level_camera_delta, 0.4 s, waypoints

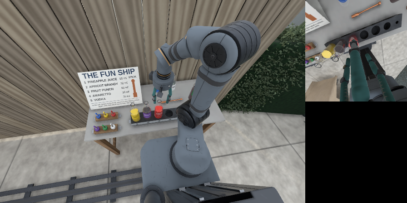R 50 583 397, 0 100 1, 86 0 51, 70. Camera 839, 0 84 54, 100 0 0

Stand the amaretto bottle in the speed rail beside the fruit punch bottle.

R631479582500494500500
